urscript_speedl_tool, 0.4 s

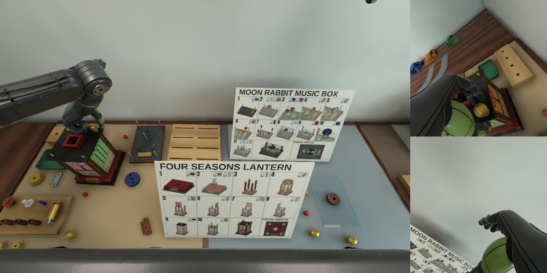R 290 111 434, 0 100 -1, 0 1 100, 96, tips 15 -12 123, 21 106 124, 4 106 125, -13 107 122, -28 104 102. L -375 466 364, 1 100 1, 99 -1 12, 37, tips 15 -21 125, 24 -72 126, 6 -73 126, -10 -40 66, -22 -39 59. Base. Head 0 55. Camera 682, 0 82 57, 100 0 0

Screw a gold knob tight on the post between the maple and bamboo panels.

speedl(in_tool([-0.001, 0.000, 0.000, 0.00, 0.00, 0.00]), a=5) # right
rq_move(0) # right
set_thumb([0.000, 0.000, 0.000]) # right
set_index([0.000, 0.000, 0.000]) # right
set_middle([0.000, 0.000, 0.000]) # right
set_ring([0.000, 0.000, 0.000]) # right
set_little([0.000, 0.000, 0.000]) # right
speedl(in_tool([0.000, 0.003, -0.002, 0.01, 0.01, -1.44]), a=5) # left
rq_move(180) # left
set_thumb([0.001, -0.015, -0.002]) # left
set_index([0.000, 0.011, -0.002]) # left
set_middle([0.000, 0.009, -0.002]) # left
set_ring([0.000, 0.000, 0.000]) # left
set_little([0.000, 0.000, 0.000]) # left
set_base([0.000, 0.000, 0.000])
set_head([0.00, 0.00])
